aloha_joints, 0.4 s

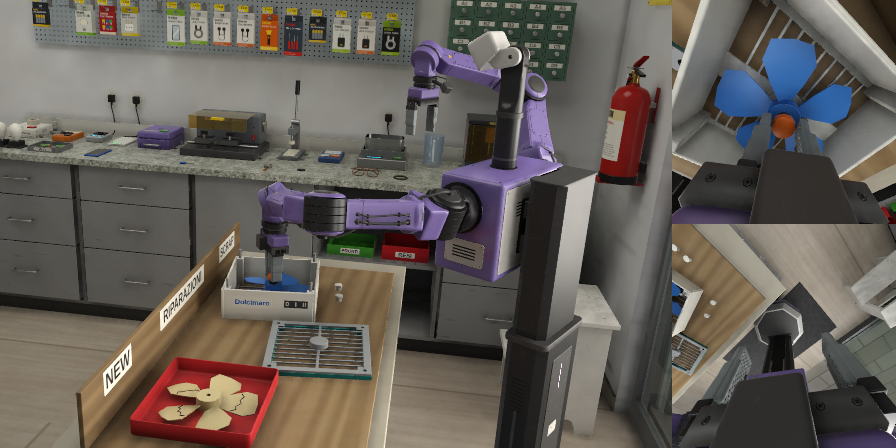R joints 154 34 65 95 96 127 -171, 407 -119 450, 0 0 -100, 0 -100 0, 94. L joints 109 68 63 101 -58 -94 125, 506 379 92, 0 0 -100, 91 -41 0, 33. Torso joints 724. Base. Camera -708 1564 787, 62 -73 -31, -75 -66 5
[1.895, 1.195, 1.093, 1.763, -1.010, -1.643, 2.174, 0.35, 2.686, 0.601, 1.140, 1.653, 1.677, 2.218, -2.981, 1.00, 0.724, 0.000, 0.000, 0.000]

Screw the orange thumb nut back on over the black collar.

[1.884, 1.197, 1.106, 1.762, -1.009, -1.650, 1.974, 0.01, 2.686, 0.601, 1.139, 1.652, 1.677, 2.218, -2.982, 1.00, 0.724, 0.000, 0.000, 0.000]
